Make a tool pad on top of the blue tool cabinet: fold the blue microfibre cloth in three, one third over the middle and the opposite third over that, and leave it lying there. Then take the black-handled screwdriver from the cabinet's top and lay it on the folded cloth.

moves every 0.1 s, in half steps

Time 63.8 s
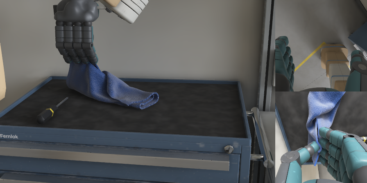C518 R454567545500600501473501404000t500483680i543505684m514505684r486505684l457505684e493517472 L266576468499600500583500556157t500597680i543407683m514407683r486407683l457407683e305523394

R496508501500502500500
R491522507500506500500
R486530510500506500500
R488528511500506500500
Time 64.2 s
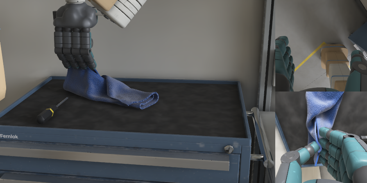C518 R452573548500600500470500405000t500483680i543505684m514505684r486505684l457505684e489519473 L266577468499600500583500556157t500597680i543407683m514407683r486407683l457407683e305523394

R489524509500504500500
R492520506500504500500
R495510502
hold
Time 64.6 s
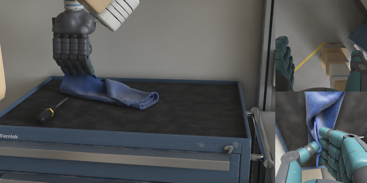C518 R450577550500600499467499406000t500483680i543505684m514505684r486505684l457505684e484521474 L266576468499600500583500556157t500597680i543407683m514407683r486407683l457407683e305523394

R499496496
hold
hold
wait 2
R494500487502502501500
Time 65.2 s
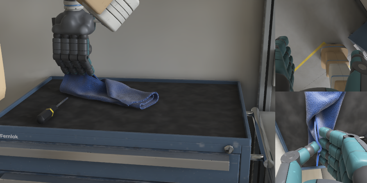C518 R450577550500600499467499405000t500483680i543505684m514505684r486505684l457505684e484521473 L266576468499600500583500556157t500597680i543407683m514407683r486407683l457407683e305523394

R490508480
R490512480503504499500
R493514485
R495516490500502500500
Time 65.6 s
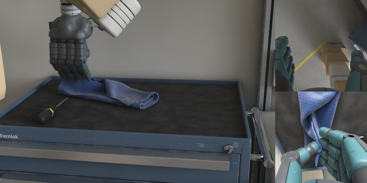C518 R448581546500600501465501406000t500483680i543505684m514505684r486505684l457505684e485525471 L266576468499600500583500556157t500597680i543407683m514407683r486407683l457407683e305523394

R496516492500502500500
R498510493500502500500
hold
hold
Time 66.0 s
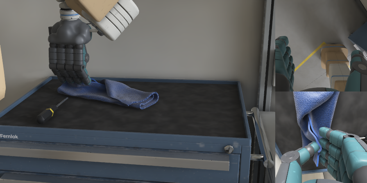C518 R447584546500600500464500407000t500483680i543505684m514505684r486505684l457505684e484526470 L266576468499600500583500556157t500597680i543407683m514407683r486407683l457407683e305523394

hold
hold
R498504493500498500500
R495512490500494500500
R491514489500494500500
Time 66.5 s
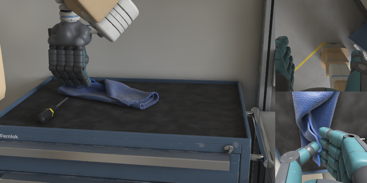C518 R447585545500600500466500406000t500483680i543505684m514505684r486505684l457505684e484527469 L266577468499600500583500556157t500597680i543407683m514407683r486407683l457407683e305523394

R491512489502494501500
hold
hold
R501496496500500500500
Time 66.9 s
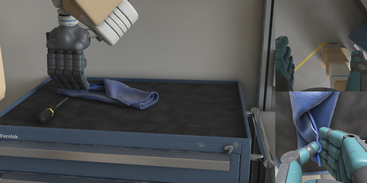C518 R446588544500600501469500405000t500483680i543505684m514505684r486505684l457505684e483528468 L266576468499600500583500556157t500597680i543407683m514407683r486407683l457407683e305523394

hold
R499496497
Rt500529485
Rt500522490i500494496m500493496r500493496l500494496
